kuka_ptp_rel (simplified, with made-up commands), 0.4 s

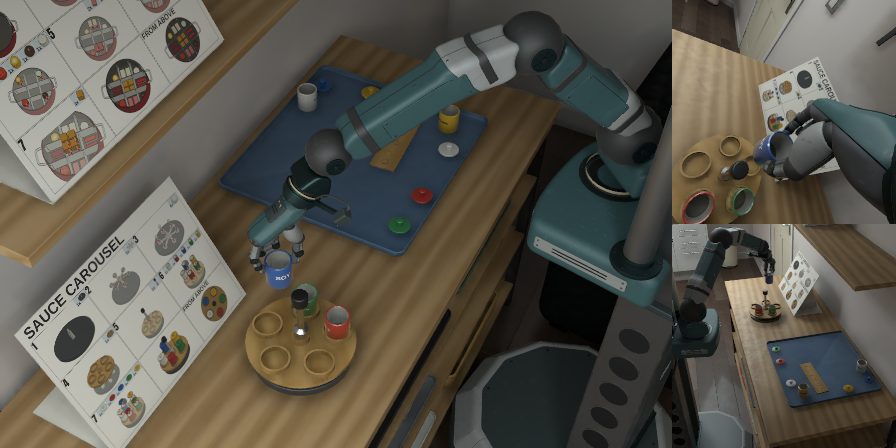R joints -55 37 81 28 0, 427 553 262, -4 -6 -100, 57 82 -7, 27, tips 15 17 124, 15 74 125, 7 45 63. Torso joints 666. Base. Camera -294 1330 1473, 42 -55 -73, -79 -61 0

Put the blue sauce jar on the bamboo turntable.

PTP_REL {A1 -2.83, A2 10.93, A3 -6.16, A4 -4.78, A5 -0.17}
GRIP(12.2)
